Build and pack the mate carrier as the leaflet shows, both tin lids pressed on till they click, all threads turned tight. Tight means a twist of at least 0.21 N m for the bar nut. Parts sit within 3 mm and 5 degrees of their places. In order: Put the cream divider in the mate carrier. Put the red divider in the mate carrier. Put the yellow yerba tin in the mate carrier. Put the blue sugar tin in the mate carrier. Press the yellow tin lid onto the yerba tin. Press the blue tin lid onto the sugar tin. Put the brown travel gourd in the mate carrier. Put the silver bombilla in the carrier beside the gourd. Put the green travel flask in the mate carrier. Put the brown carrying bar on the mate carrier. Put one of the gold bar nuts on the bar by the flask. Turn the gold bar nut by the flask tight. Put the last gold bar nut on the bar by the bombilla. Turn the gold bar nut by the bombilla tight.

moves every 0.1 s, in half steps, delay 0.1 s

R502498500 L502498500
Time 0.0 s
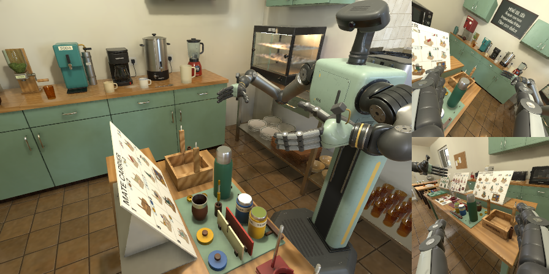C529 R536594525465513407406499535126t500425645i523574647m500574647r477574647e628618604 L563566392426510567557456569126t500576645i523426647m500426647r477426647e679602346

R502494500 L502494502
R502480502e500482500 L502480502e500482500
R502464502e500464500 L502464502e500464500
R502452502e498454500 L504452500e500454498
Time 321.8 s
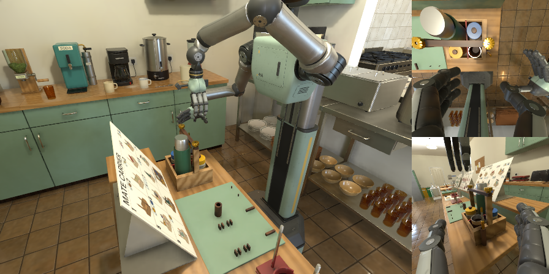C529 R484623522493503400400500507126t500425645i523574647m500574647r477574647e557611626 L491594490500600500465500594074t500547645i523455647m500454646r477455647e547495443

hold
hold
hold
hold
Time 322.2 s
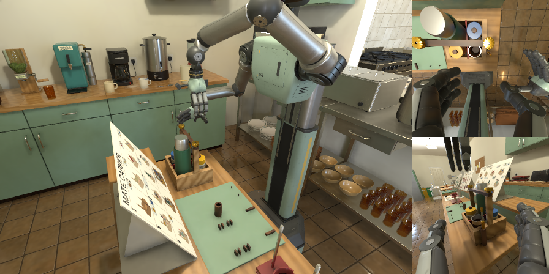C529 R484623522493503400400500507126t500425645i523574647m500574647r477574647e557611626 L491594490500600500465500594074t500547645i523455647m500454646r477455647e547495443

hold
hold
hold
hold
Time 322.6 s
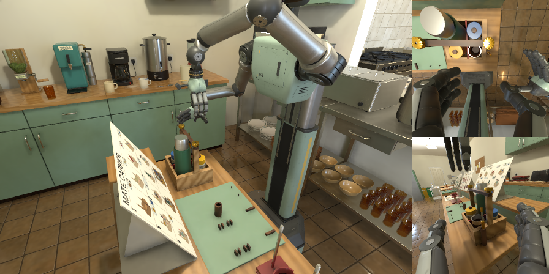C529 R484623522493503400400500507126t500425645i523574647m500574647r477574647e557611626 L491594490500600500465500594074t500547645i523455647m500454646r477455647e547495443

done
